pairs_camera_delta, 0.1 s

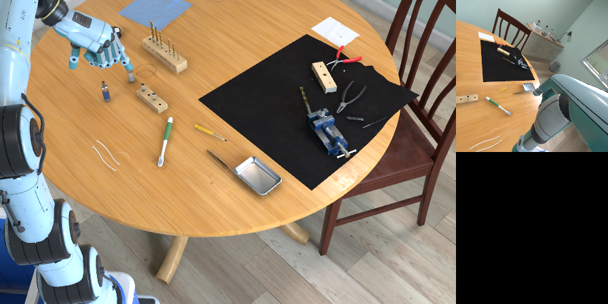R -301 -209 1338, 1 64 77, 100 3 -4, 81, tips 18 -13 147, 18 120 149, 7 52 94, -12 48 81, -26 45 78. Camera 1241, -1 -64 -77

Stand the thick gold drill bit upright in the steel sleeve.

position x=+0 y=+0 z=+0 rotation rx=+0.0 ry=+0.0 rz=+0.0 grip=+1 thumb thumb_x=+0 thumb_y=+0 thumb_z=+0 index index_x=-1 index_y=+0 index_z=+0 middle middle_x=+0 middle_y=+0 middle_z=-6 ring ring_x=+0 ring_y=+0 ring_z=-1 little little_x=+1 little_y=+1 little_z=-6
